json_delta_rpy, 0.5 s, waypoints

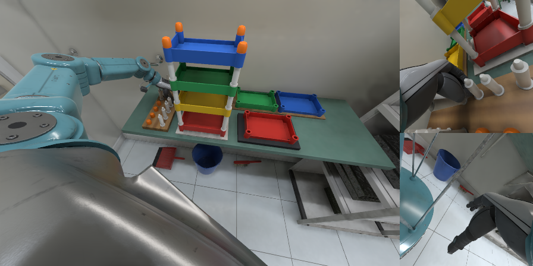R 129 -223 486, 4 -4 -100, 92 38 2, 96, tips 15 -12 123, 21 106 124, 4 106 125. L 497 515 864, 4 -3 -100, -76 64 -5, 4, tips 15 -38 123, 21 -56 125, 4 -57 125. Base. Head 38 53. Camera 130 46 1343, 47 37 -80, 62 -79 0

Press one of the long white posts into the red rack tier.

{"right": {"position": {"x": 0.1, "y": 0.2, "z": -0.2}, "thumb": {"thumb_x": 0.0, "thumb_y": 0.1, "thumb_z": 0.0}, "index": {"index_x": 0.0, "index_y": -0.1, "index_z": 0.0}}, "left": {"position": {"x": -0.1, "y": -0.4, "z": 0.3}, "rotation": {"roll": 0.0, "pitch": 0.1, "yaw": 0.0}, "grip": 0.00, "thumb": {"thumb_x": 0.3, "thumb_y": 1.0, "thumb_z": 1.1}, "index": {"index_x": 0.3, "index_y": 0.0, "index_z": 0.0}, "middle": {"middle_x": 0.0, "middle_y": 0.9, "middle_z": 0.1}}}
